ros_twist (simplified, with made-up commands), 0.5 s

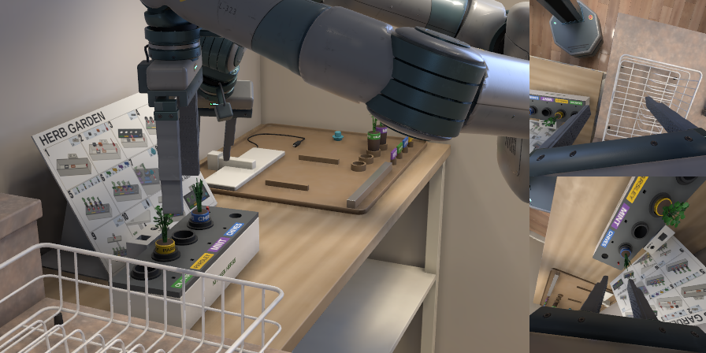R 650 -56 229, 14 -51 -85, 99 15 8, 45. L 624 400 331, 0 0 -100, 0 100 0, 128. Base. Camera 440 1409 697, 7 -94 -33, -100 -7 -2

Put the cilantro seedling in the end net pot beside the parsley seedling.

right_twist: {linear: {x: -0.098, y: -0.263, z: -0.009}, angular: {x: 0.34, y: -0.37, z: -0.63}}
right_gripper: {position: 0.045}
left_twist: {linear: {x: 0.000, y: -0.001, z: 0.000}, angular: {x: 0.00, y: 0.00, z: 0.00}}
left_gripper: {position: 0.128}
cmd_vel: {linear: {x: 0.000, y: 0.000}, angular: {z: 0.000}}
